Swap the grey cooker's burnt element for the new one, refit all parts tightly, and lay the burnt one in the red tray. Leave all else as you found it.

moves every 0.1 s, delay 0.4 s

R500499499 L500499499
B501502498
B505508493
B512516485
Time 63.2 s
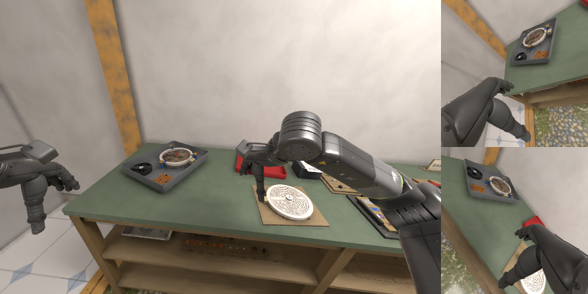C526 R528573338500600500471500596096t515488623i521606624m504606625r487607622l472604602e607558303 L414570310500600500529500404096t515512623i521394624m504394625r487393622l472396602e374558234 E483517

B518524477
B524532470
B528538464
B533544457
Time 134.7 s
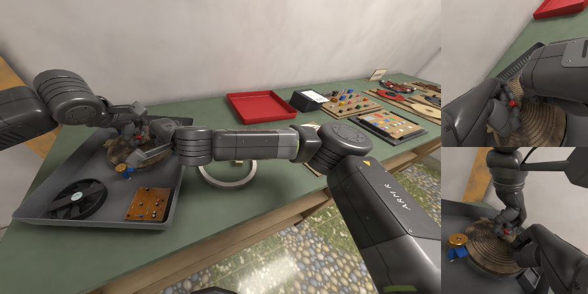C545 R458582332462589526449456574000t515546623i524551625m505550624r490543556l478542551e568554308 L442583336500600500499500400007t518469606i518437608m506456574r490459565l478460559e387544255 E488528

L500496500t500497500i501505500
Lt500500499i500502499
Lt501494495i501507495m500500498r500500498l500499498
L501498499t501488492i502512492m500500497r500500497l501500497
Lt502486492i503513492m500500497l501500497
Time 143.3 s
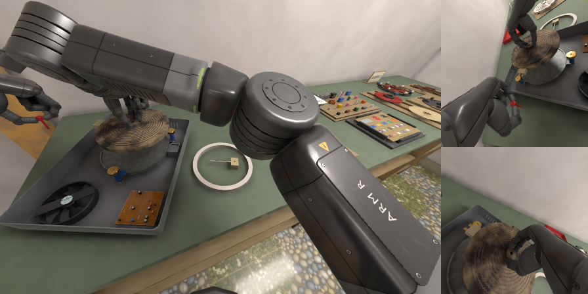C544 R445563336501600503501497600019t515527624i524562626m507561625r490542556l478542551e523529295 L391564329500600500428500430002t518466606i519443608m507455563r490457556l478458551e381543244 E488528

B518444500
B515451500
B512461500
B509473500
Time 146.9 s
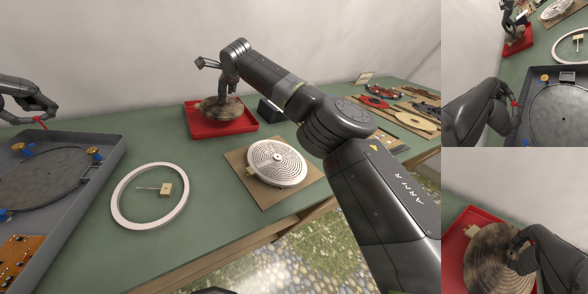C545 R508575394500600502493498600019t515527624i524561626m507561625r490543556l478542551e559541307 L389563328500600500428500430002t518466606i519443608m507455563r490457556l478458551e379543243 E488528

hold
R502510498500497501500
R503522498500495501500
R504529498500494501500
R504526498501494501500
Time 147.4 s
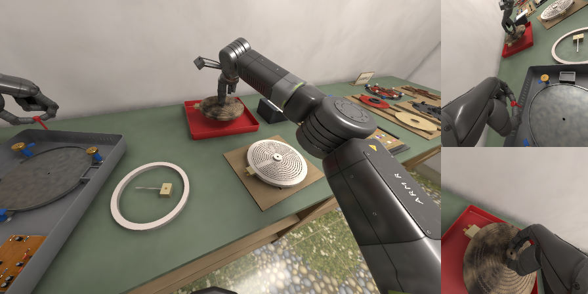C545 R508576394500600502493498600019t515527624i524561626m507561625r490543556l478542551e559541307 L389563328500600500428500430002t518466606i519443608m507455563r490457556l478458551e379543243 E488528

R502515498
R502505498500499501500
hold
hold
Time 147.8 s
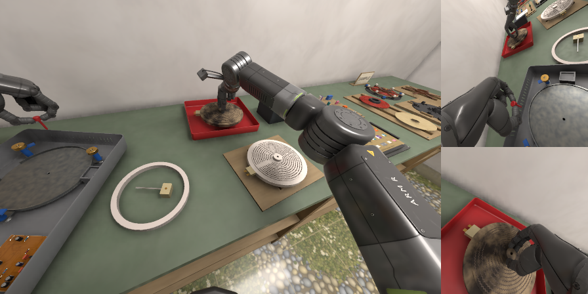C545 R508585394499600502486498599019t515527624i524561626m507561625r490543556l478542551e562545307 L389563328500600500428500430002t518466606i519443608m507455563r490457556l478458551e379543243 E488528

R501498499
R501499499t501509498i499495499m499496499
Rt500499500i500499500m500499500
Ri500501500m500501500
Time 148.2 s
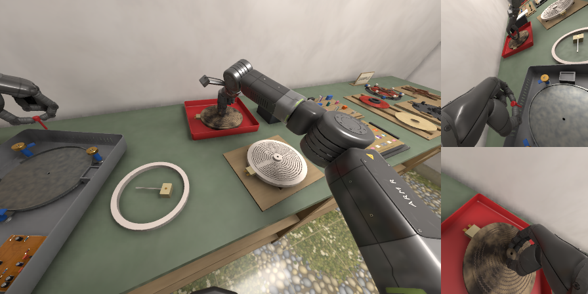C545 R508588394498600502484497599019t515527624i524561626m507561625r490543556l478542551e564548307 L389563328500600500428500430002t518466606i519443608m507455563r490457556l478458551e379543243 E488528

Rt500499500i500502500m500502500
Rt500499500i500503500m500503500
Rt500498500i500503500m500503500
Rt500493500i500509500m500510500r500499504l501498502
Rt500493500i500511500m500512500l501497503
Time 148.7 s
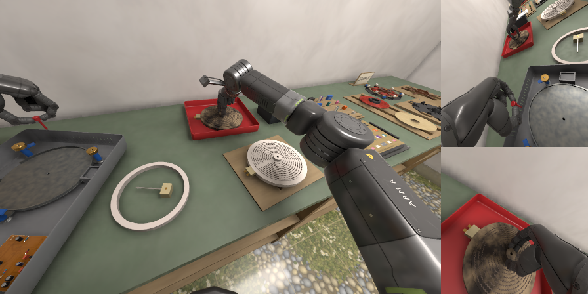C545 R508588394498600502484497599023t515524625i524563626m507562626r490543556l478542551e564548307 L389563328500600500428500430002t518466606i519443608m507455563r490457556l478458551e379543243 E488528

Rt500496500r500498507l500498505
Rm500504499
Rr500501503l501500503
Rr500500502l501500502
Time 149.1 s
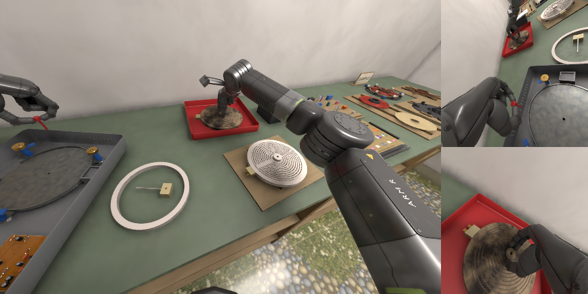C545 R508588394498600502484497599034t515520625i524570626m507569626r490542558l478540552e564548307 L389563328500600500428500430002t518466606i519443608m507455563r490457556l478458551e379543243 E488528

R501490499i499499499r500500502
R501474499r500499502l500500502
R502458497
R504451494501499500500e497475497
R512458484500496500500e516479496
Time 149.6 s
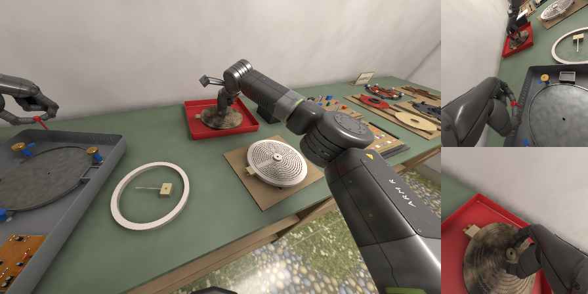C545 R508588394498600502484497599043t515518625i524576626m507575625r490541563l479539557e564548307 L389563328500600500428500430002t518466606i519443608m507455563r490457556l478458551e379543243 E488528

R522472470500493500500e541490494
R532487457500490500500e561501490
R537494450500488500500
R539498445499487499500
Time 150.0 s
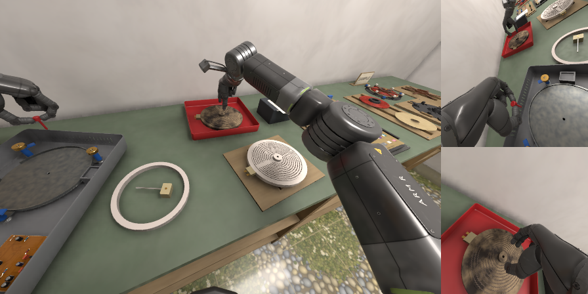C545 R509575393498600503484497599042t515518625i523575625m507575625r490540566l478539559e563542307 L389563328500600500428500430002t518466606i519443608m507455563r490457556l478458551e379543243 E488528

R539500444499487499500
R538499444499487500500e556508470
R538500445499488500500e552507466
R538500446499487499500e548507463
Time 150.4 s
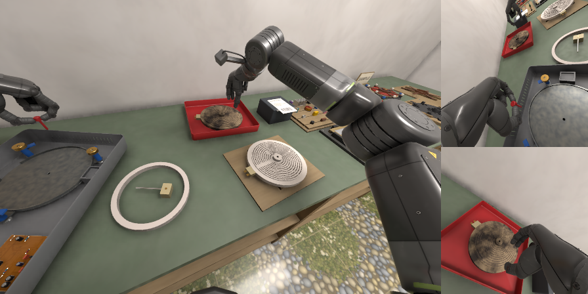C545 R517567381498600503474496596042t515518625i523575625m507576625r490540566l478539559e585540302 L389563329500600500428500430002t518466606i519443608m507455563r490457556l478458551e379543243 E488528

R539500445499487499500e546509459
R538501446499487500500e541509457
R534505451499489500500e535508457
R528511460499491500500
